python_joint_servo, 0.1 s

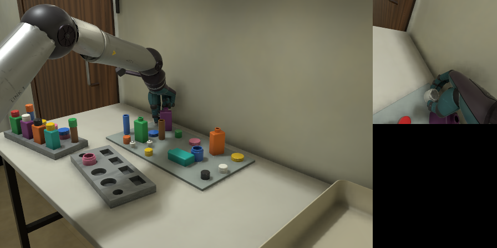R joints -10 56 5 53 9 36 -21, 765 195 38, 0 0 -100, 89 45 0, 26, tips 15 26 124, 24 67 125, 6 68 125, -9 40 59, -21 40 53. Torso joints 631. Base. Camera 32 -572 430, 70 61 -37, 66 -75 1
arm.servo_j([-0.166, 0.977, 0.095, 0.919, 0.151, 0.626, -0.368])
arm.gripper.move(0.026)
arm.move_thumb(0.015, 0.026, 0.124)
arm.move_index(0.024, 0.067, 0.125)
arm.move_middle(0.006, 0.068, 0.125)
arm.move_ring(-0.009, 0.040, 0.059)
arm.move_little(-0.021, 0.040, 0.053)
torso.move(0.631)
base.move(0.000, 0.000, 0.000)

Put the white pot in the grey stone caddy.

arm.servo_j([-0.171, 0.935, 0.086, 0.884, 0.145, 0.701, -0.349])
arm.gripper.move(0.012)
arm.move_thumb(0.016, 0.040, 0.120)
arm.move_index(0.023, 0.060, 0.123)
arm.move_middle(0.006, 0.061, 0.123)
arm.move_ring(-0.010, 0.040, 0.058)
arm.move_little(-0.021, 0.040, 0.052)
